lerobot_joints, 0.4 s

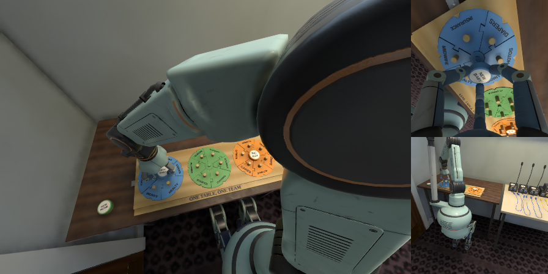R joints -49 12 112 -12 50 109, 275 320 853, 0 -1 -100, 61 -79 0, 38, tips 0 -26 145, 25 14 146, -22 14 146. Torso joints 121. Base. Head -12 56. Camera 59 196 1358, 55 -12 -83, -21 -98 0
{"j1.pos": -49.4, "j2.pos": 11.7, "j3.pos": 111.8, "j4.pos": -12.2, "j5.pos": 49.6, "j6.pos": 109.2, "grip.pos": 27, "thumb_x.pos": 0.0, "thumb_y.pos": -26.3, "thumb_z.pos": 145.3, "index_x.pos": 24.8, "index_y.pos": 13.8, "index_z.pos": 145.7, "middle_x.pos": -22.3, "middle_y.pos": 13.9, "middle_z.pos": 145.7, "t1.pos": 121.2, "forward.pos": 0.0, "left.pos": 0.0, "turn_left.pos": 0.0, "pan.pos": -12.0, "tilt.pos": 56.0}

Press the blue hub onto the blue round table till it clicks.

{"j1.pos": -50.4, "j2.pos": 15.0, "j3.pos": 110.2, "j4.pos": -12.4, "j5.pos": 47.7, "j6.pos": 112.6, "grip.pos": 16, "thumb_x.pos": 0.0, "thumb_y.pos": 1.0, "thumb_z.pos": 131.7, "index_x.pos": -8.7, "index_y.pos": -9.5, "index_z.pos": 122.6, "middle_x.pos": 9.7, "middle_y.pos": -4.5, "middle_z.pos": 123.8, "t1.pos": 121.3, "forward.pos": 0.0, "left.pos": 0.0, "turn_left.pos": 0.0, "pan.pos": -12.0, "tilt.pos": 56.0}
